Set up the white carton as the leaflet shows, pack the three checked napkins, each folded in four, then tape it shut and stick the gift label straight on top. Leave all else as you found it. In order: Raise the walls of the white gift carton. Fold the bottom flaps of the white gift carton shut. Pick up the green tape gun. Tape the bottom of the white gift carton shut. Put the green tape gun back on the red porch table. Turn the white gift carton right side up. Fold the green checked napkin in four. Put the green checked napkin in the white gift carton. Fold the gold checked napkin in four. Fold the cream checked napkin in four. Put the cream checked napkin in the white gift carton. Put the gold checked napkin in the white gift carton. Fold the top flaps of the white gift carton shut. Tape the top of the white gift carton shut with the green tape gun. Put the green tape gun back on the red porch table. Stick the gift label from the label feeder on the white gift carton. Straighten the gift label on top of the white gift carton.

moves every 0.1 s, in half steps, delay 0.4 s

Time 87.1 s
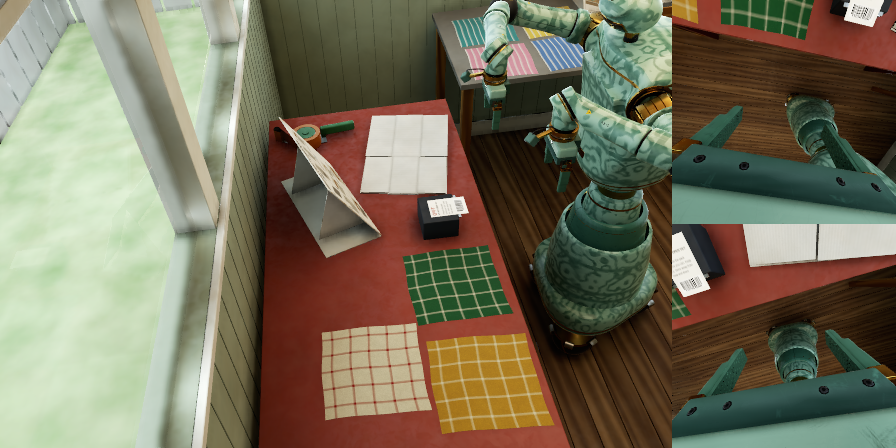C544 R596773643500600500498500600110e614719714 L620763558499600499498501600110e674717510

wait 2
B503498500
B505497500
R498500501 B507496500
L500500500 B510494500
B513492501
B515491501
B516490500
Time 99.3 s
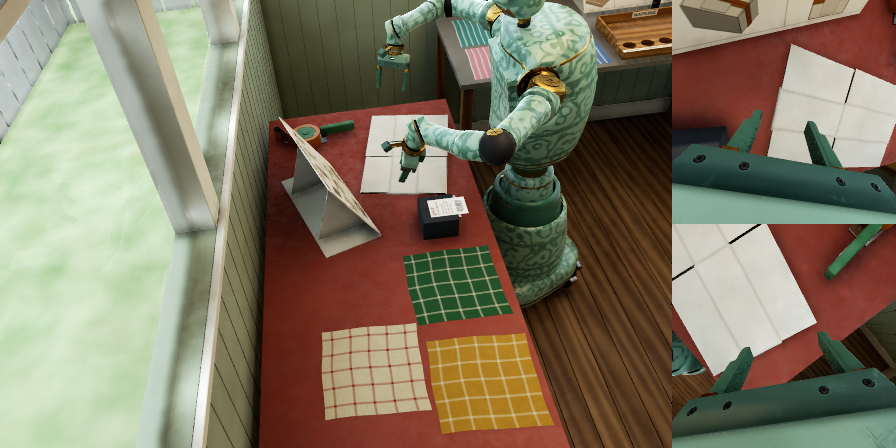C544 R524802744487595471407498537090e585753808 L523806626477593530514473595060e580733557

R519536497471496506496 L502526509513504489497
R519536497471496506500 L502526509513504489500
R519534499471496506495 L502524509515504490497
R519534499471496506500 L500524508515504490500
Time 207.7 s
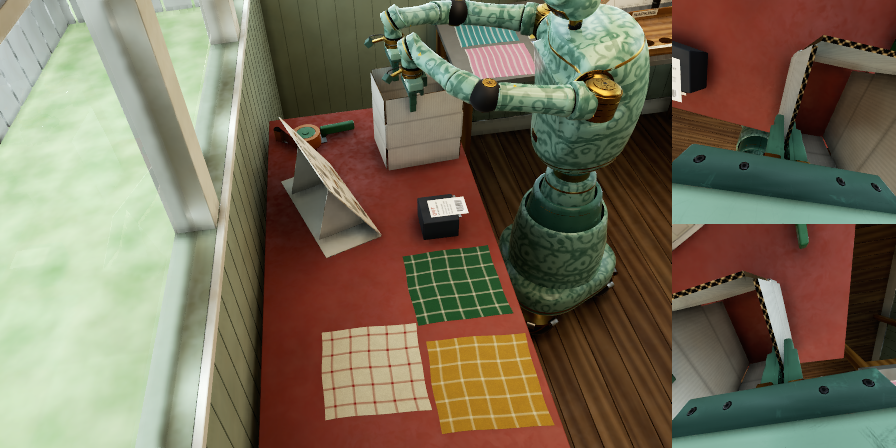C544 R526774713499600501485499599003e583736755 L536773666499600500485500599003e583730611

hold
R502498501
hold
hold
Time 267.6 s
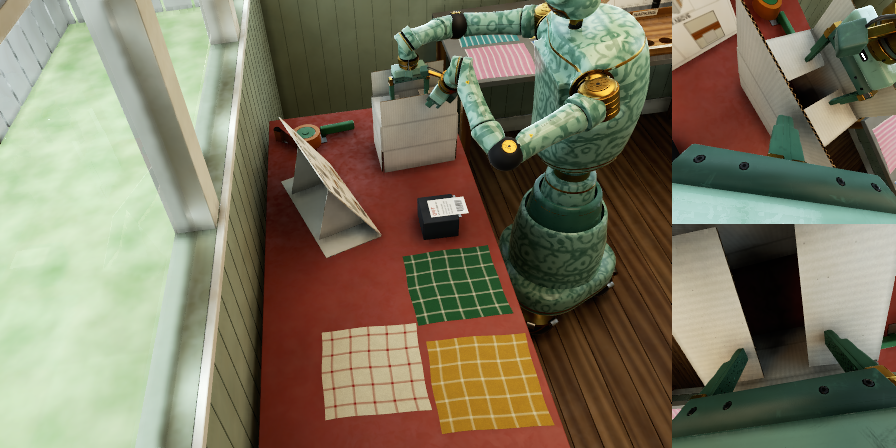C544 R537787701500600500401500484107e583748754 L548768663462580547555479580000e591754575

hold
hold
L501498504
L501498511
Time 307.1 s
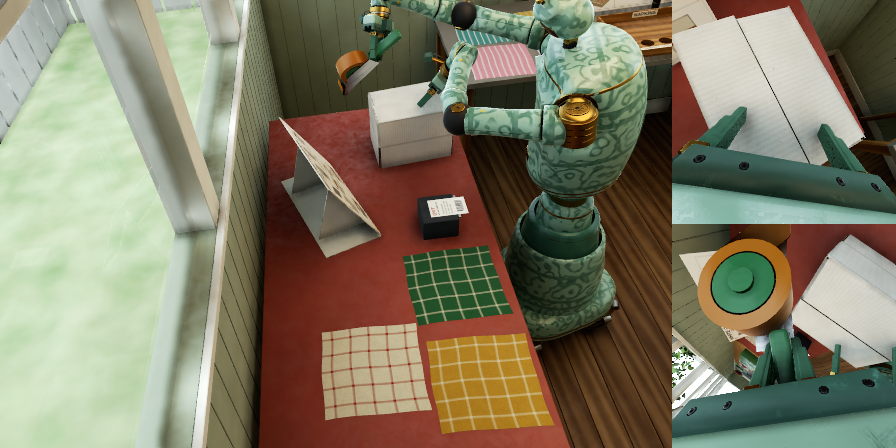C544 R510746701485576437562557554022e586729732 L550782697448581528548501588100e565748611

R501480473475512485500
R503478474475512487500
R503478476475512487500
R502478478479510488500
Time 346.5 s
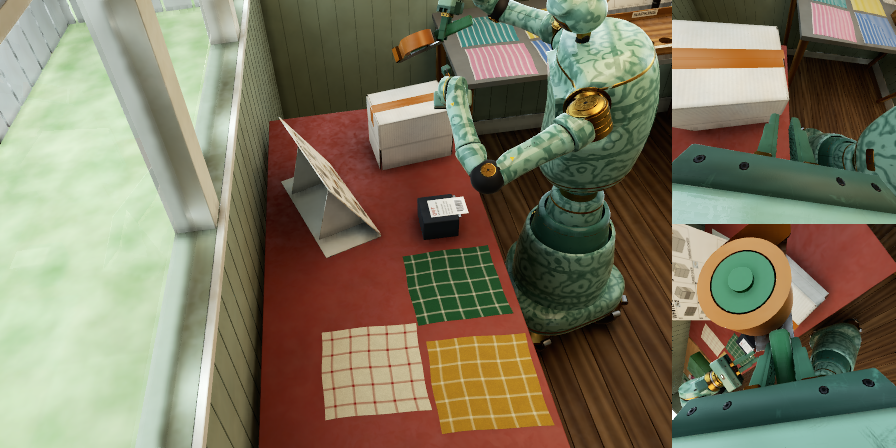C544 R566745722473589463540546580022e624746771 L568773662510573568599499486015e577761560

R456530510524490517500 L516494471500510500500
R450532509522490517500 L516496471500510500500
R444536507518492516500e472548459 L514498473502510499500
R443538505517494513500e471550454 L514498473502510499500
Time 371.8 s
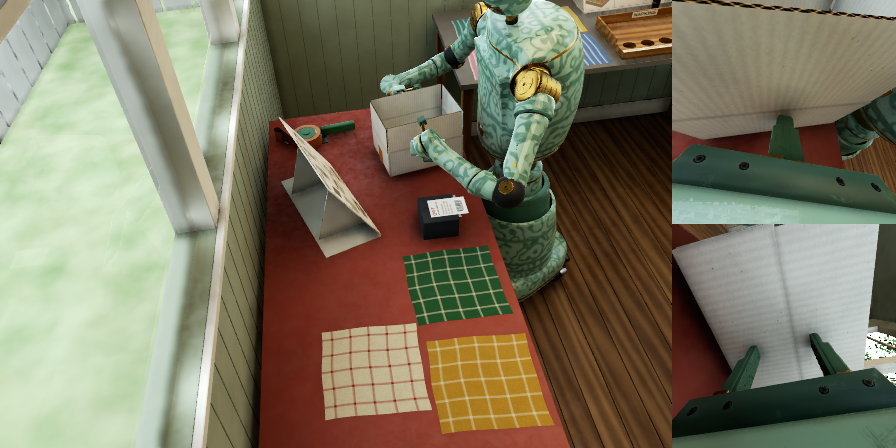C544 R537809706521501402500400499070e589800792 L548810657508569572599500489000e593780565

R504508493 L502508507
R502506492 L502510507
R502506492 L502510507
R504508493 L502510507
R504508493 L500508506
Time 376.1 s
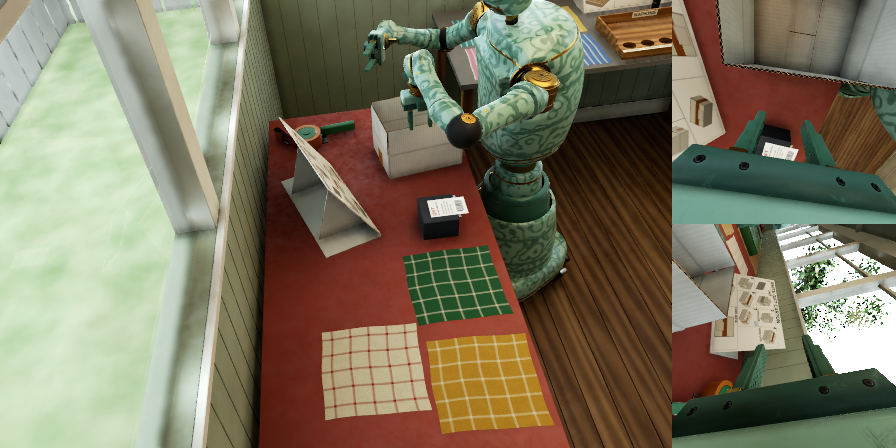C544 R502759721461501408500400500050e582787802 L540775644500600500599500512050e562733576

R500482494493500502500
R498470491487500503500e493502494
R499458489481500501500e490498497
R497446487475500501500e487498494
R496438486471502500500e484498491
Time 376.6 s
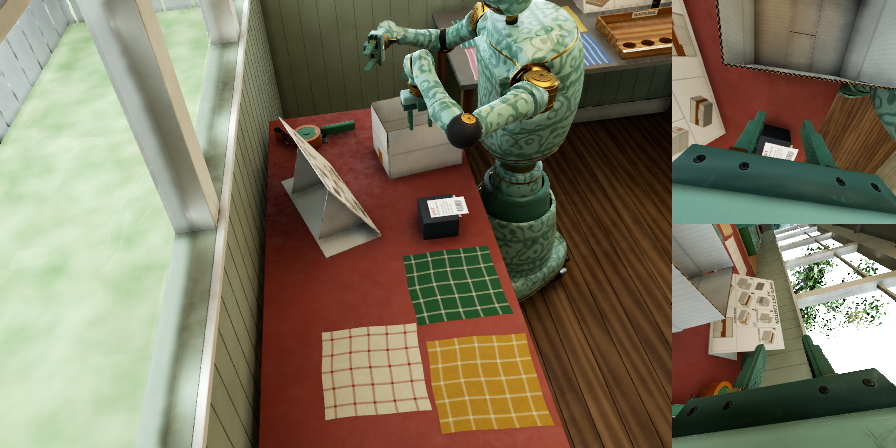C544 R502758721461499408500400501050e582787802 L540775644500600500599500512050e562733576

R493428488467502499500e480498490
R491424489464502496500e476496489
R486420492458502492500e472494488
R483420495456502487500e471494486
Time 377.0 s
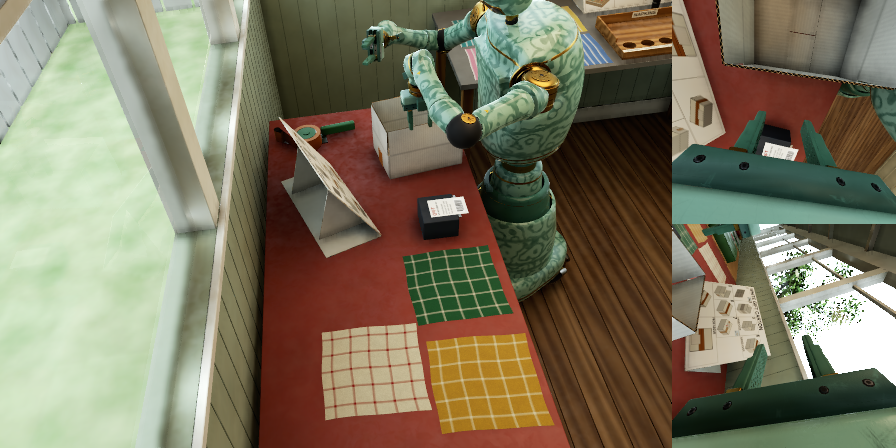C544 R501748718461484409501401517050e579787801 L540775644500600500599500512050e562733576

R478424498457504482500e469492483
R473432499458506478500e468490482
R468444497458506472500e466488482
R460460493463504462500
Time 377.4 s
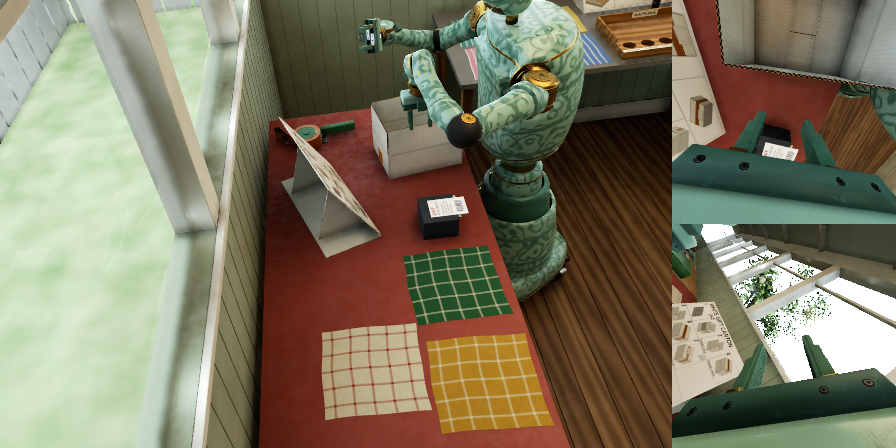C544 R498731716459460418497411545050e574786798 L540775644500600500599500512050e562733576

R456476486469504456500
R457494477474504453500e462478479
R459512468482502447500e461480475
R467534455493500444500e462472479
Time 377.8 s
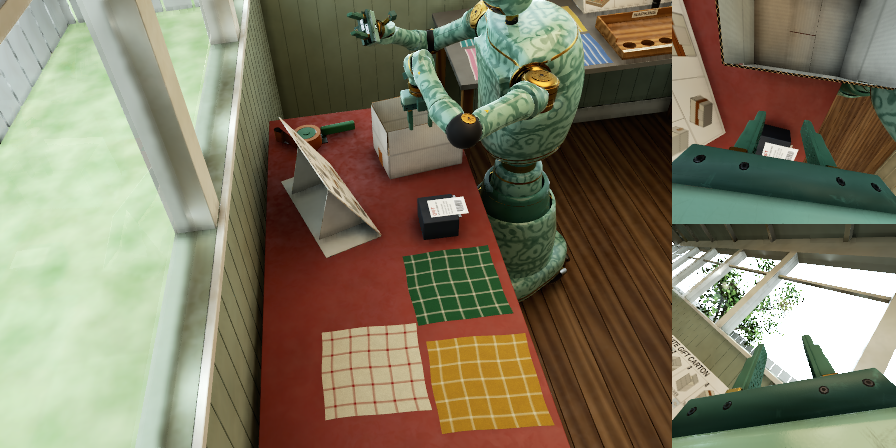C544 R491717715447446435483431571050e566783795 L540775644500600500599500512050e562733576

R478552444504500441500e463466483
R492564440512498441500e464462481
R510578436523496442500e464458481
R525586441532494445500e465456484
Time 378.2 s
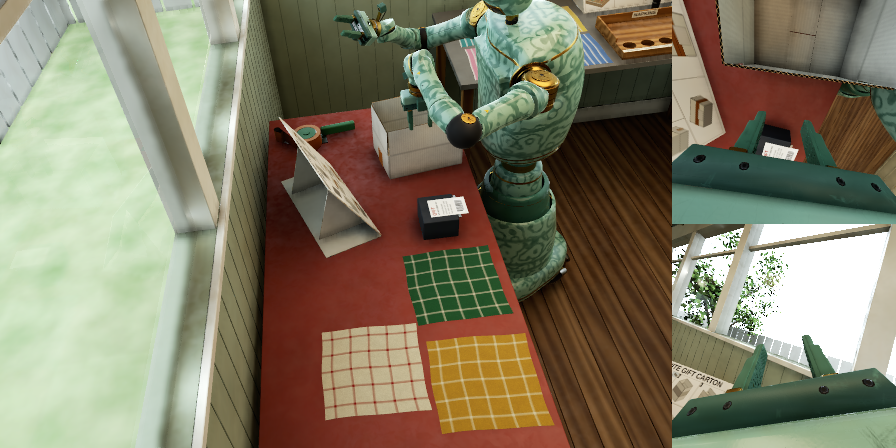C544 R481718709428459444463455581050e558778790 L540775644500600500599500512050e562733576

R541590449539492449500e469454483
R555590461547488453500e471452484
R563586474552486456500e474452482
R568582488555486461500e476452483
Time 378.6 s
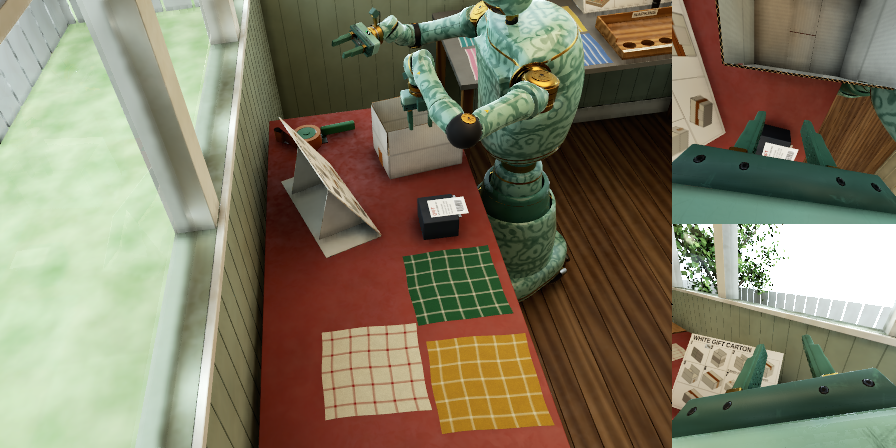C544 R481733695419500441444466576050e550771786 L540775644500600500599500512050e562733576

R570572503557486468500e478452483
R568562515557484475500e480456482
R564550524556482478500e483456485
R558540531553480482500e487458488
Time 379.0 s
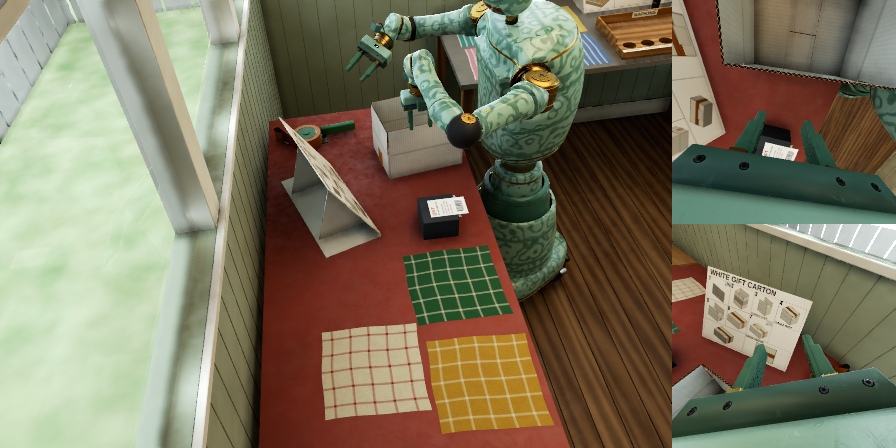C544 R493753688432547443427464558050e544761782 L540775644500600500599500512050e562733576

R550530535550480485500e489462487
R542522535544482490500e491464487
R536514533540484492500e493466490
R531508532537484494500e493472488
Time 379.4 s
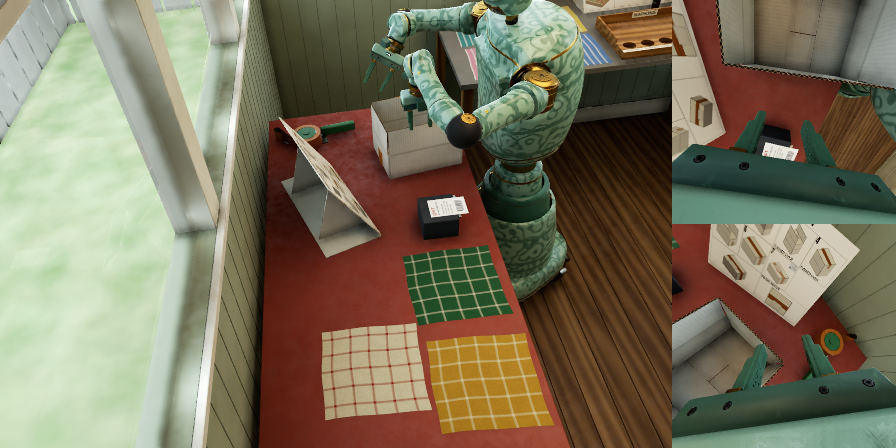C544 R507766692449578463414459531050e540752779 L540775644500600500599500512050e562733576

R523504527531486494500e494476490
R517502521524490494500e496480493
R512500518518492497500e498484493
R509498511513494499500e499488498
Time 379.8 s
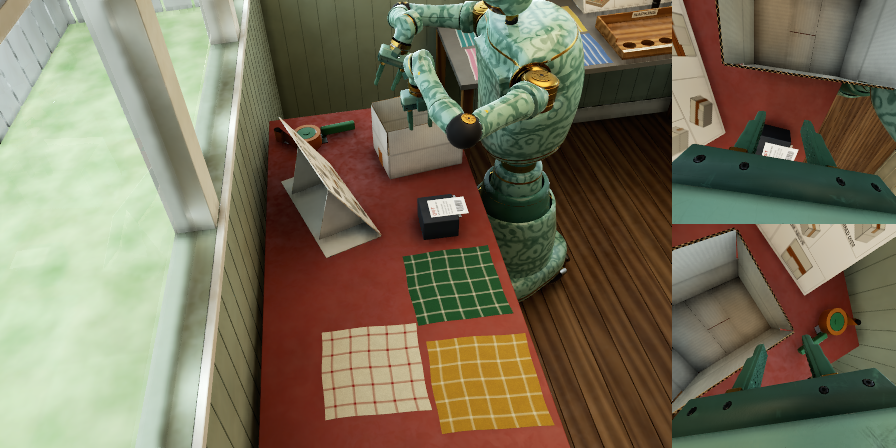C544 R516770699459590484409459504050e538745777 L540775644500600500599500512050e562733576

R507500506507496498500
R501500502502498499500
hold
hold
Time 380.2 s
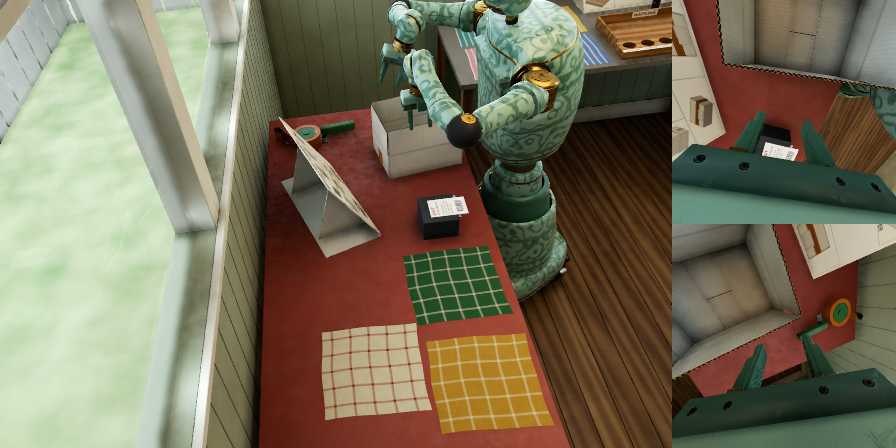C544 R520771704462592496408462490050e537740776 L540775644500600500599500512050e562733576

hold
B500501500
B500505500
B500511500
B499517499
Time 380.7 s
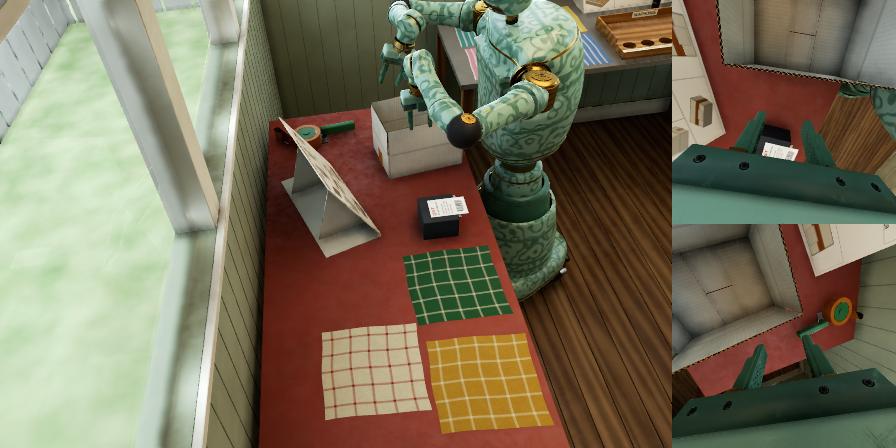C544 R520771705463593498408463488050e537740775 L540775644500600500599500512050e563733576

B499522499
B499528500
B499533499
B499538499
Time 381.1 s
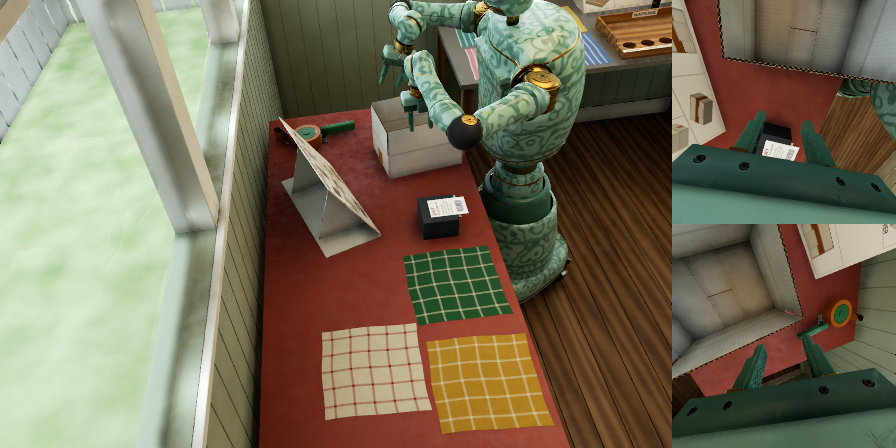C544 R520771701463593498408463488050e537740773 L540775641500600500599500512050e563733574

B499543499
B499546499
B499550499
B499553499
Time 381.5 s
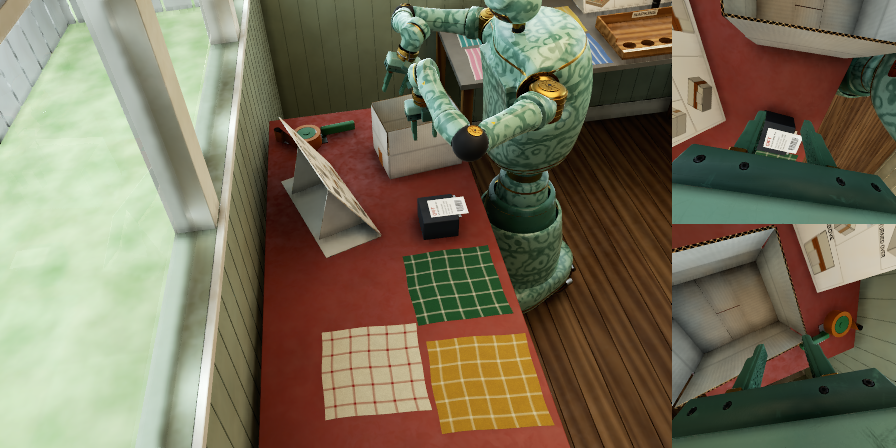C544 R522771689463593498408463489050e539740761 L542775628500600500599500512050e564733562

B499556498
B498558498
B498560499
R502498499 B498560499
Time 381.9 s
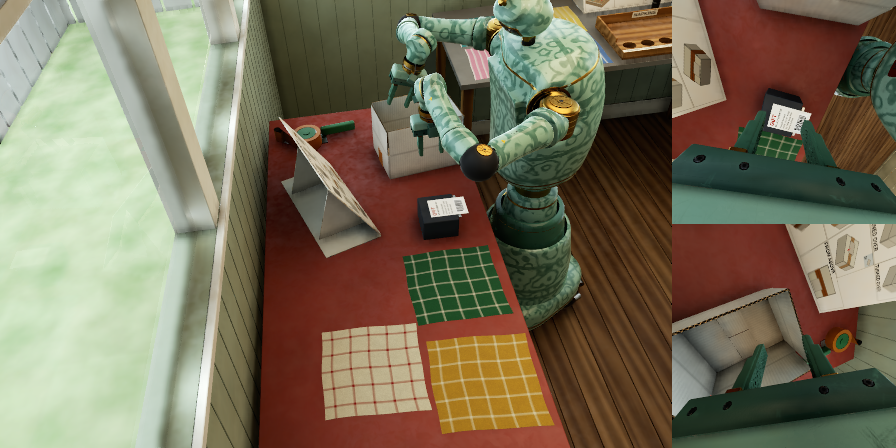C544 R525771668463593498408463489050e542740741 L545775607500600500599500512050e567733542

B499561498
B499561498
B498561499
B498559499
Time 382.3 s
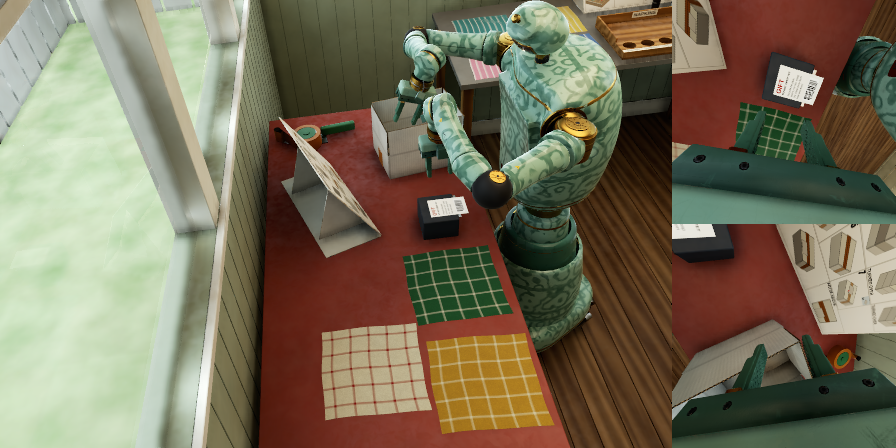C544 R529771642463593498408463489050e546740716 L548775581500600500599500511050e569733517

B499557499
B499555498
B498552499
B498550499
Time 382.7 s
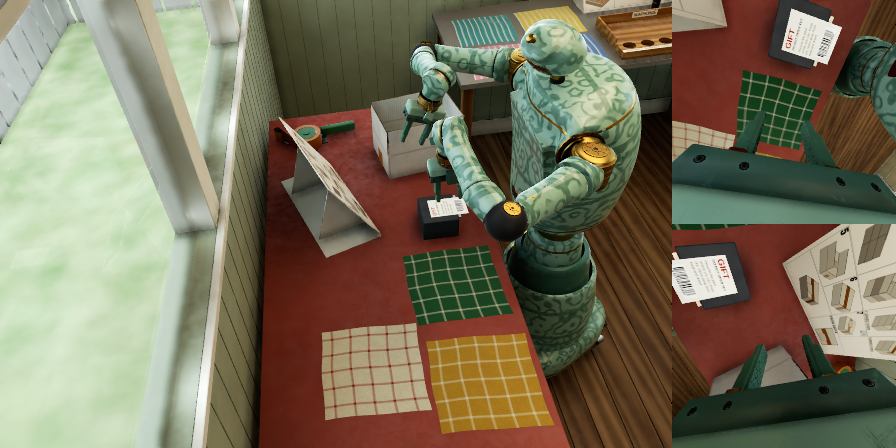C544 R532771616463593498408463489050e550740690 L551775555500600500599500511050e572733490

B499545499
B499541499
B499536499
B499531499
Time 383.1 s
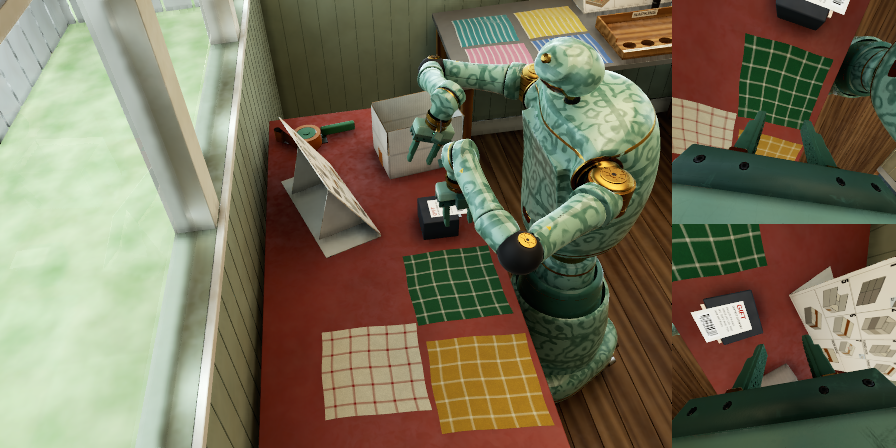C544 R535771593463593498408463490050e553740666 L554775532500600500599500510050e575733466

B499526499
B500521499
B500516500
B500509500
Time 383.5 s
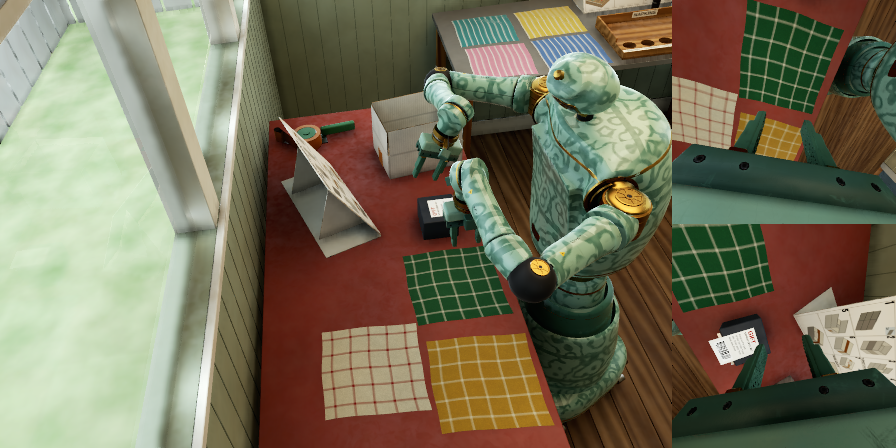C544 R537771575463593499408463490050e555739648 L555775514500600500600500510050e577733448

hold
hold
hold
hold
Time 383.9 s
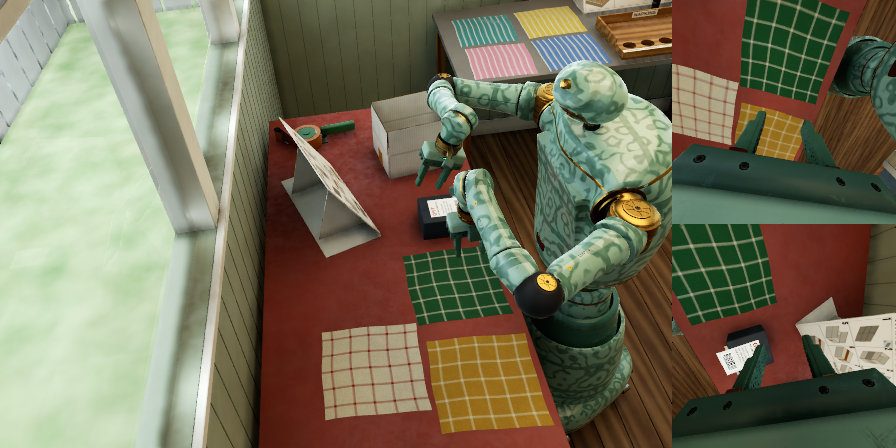C544 R538771567463593499408463490050e557739638 L556775506500600500600500510050e577733438

hold
hold
hold
R510528494500500492500 L501526498
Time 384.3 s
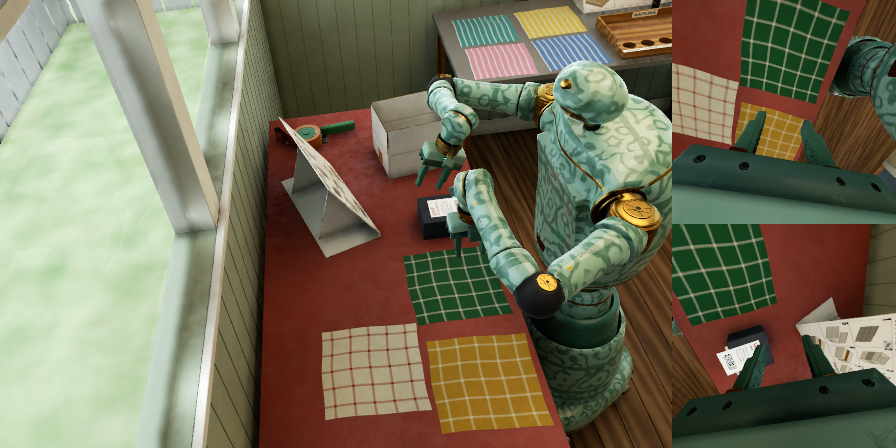C544 R538771567463593499408463490050e557739637 L556775506500600500600500510050e577733438

R520558489501500484500 L498552493
R520568487501502482500 L496560493
R522568488500502479500e499550487 L498558493500502500500
R524568488500500479500e503556490 L500558494
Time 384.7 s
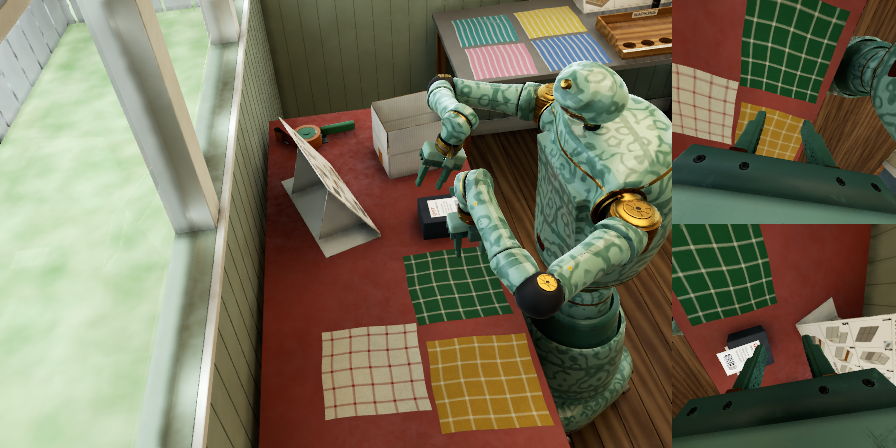C544 R538772567463593499407463490050e557740637 L556776506500600500600500510050e577733438

R524568488501500482500e505554489 L497560495
R522566488501502482500 L497560495
R522566488499502481500 L500558494
R524566488499500481500 L498558493
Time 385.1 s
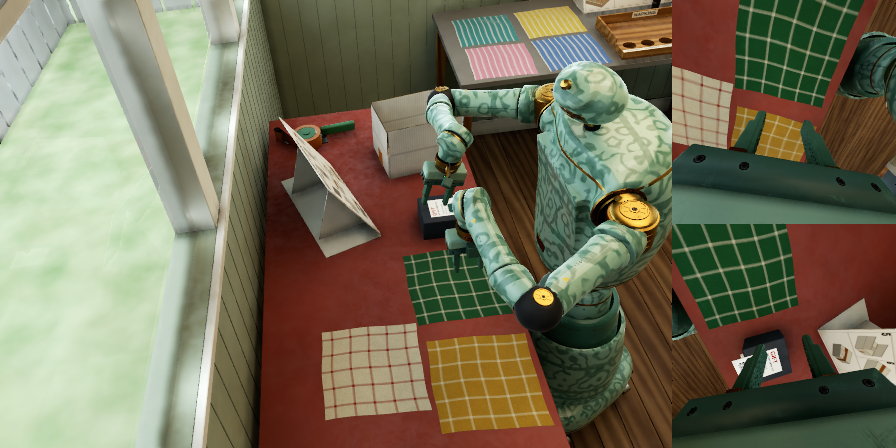C544 R543787564478598499403478491050e556749635 L556789504500600500600500509050e578742436

R522566490501500482500 L497560495499502502500
R512566493501500490500e517556490 L499562498e514552502
R505566497e524560496 L500564500
R502564501e525554499 L502564501
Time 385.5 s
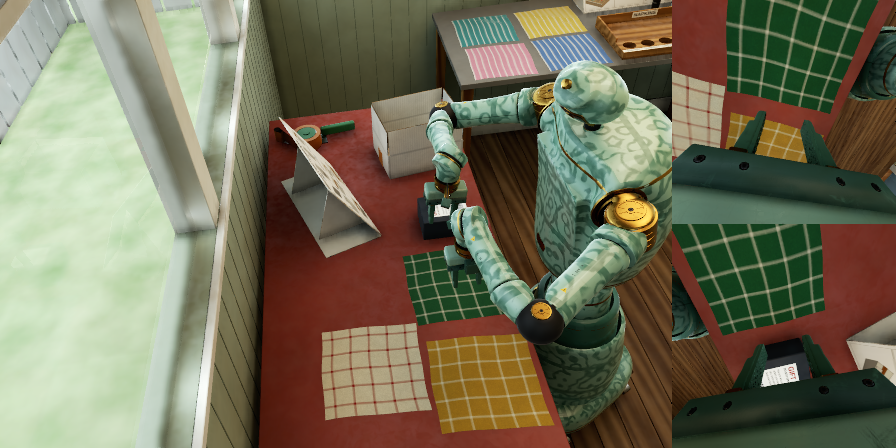C544 R548802561493600500401493492050e558760633 L555803503500600500600500509050e580752436

R499566502e527552499 L502564501
R500566500e528550497 L502564501
R500560500 L502560501
R502536501 L500536500
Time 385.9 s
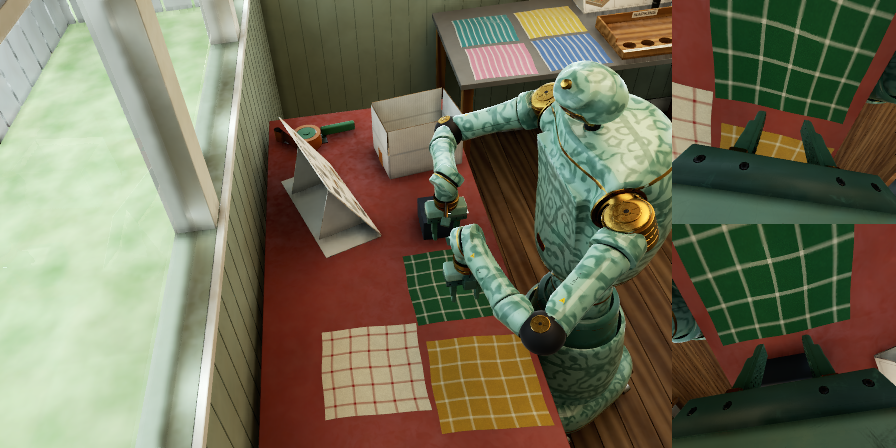C544 R550817560500600500400500492050e561772631 L554817503500600500600500508050e583763436

hold
hold
R500498500
L502500501
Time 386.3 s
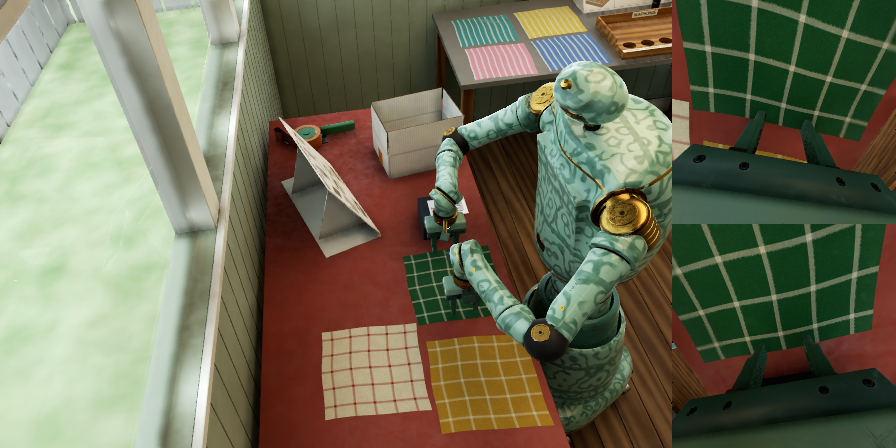C544 R550831560500600500400500492050e567783630 L555831502500600499600500508050e586772438

hold
R500498500
hold
R500498500
R500498500
hold
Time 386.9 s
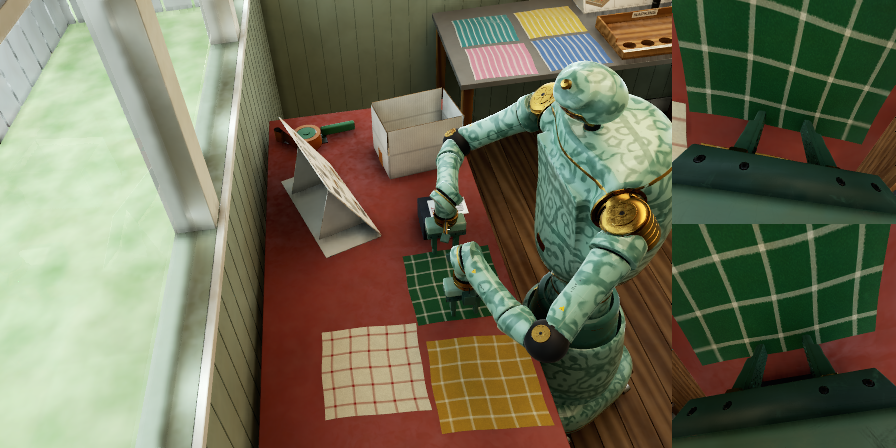C544 R550831560499600500400499492050e568784630 L555831503500600500600500508050e586773438

hold
R500502500 L500502500
R500506500 L500506500
R502510501 L500510500
R502512501 L500512500
R502510501 L502510501
R500508500 L502506501
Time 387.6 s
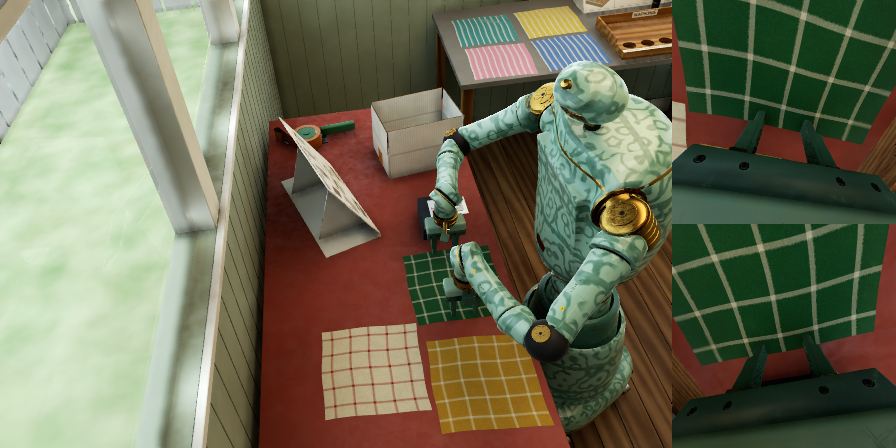C544 R550832560499600500400499492050e568783630 L554832503500600500600500508050e586773438

R500506500
hold
R500506500 L502504501
hold
